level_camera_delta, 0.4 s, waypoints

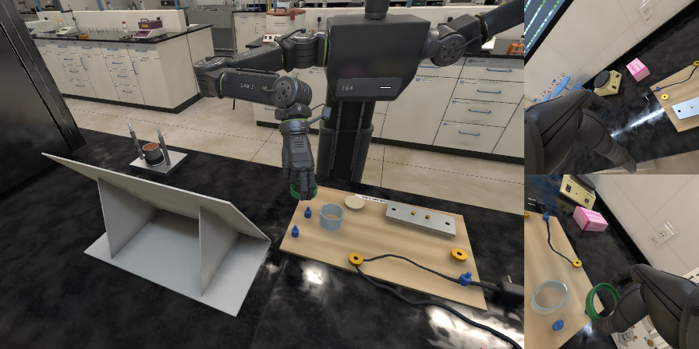R 74 381 457, 0 100 -1, 7 -1 -100, 54, tips 13 4 105, 20 72 105, 5 71 105, -8 35 48, -18 34 44. L 579 186 491, 0 100 0, 10 0 99, 81, tips 13 10 103, 18 -89 104, 3 -90 105, -11 -90 102, -24 -88 86. Base. Camera 1424, -3 60 80, 100 5 0

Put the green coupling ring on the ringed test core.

R342459576501519500485t501519499i499490500m500491498r500500500l500500500 L500500500500500500500 B500500500
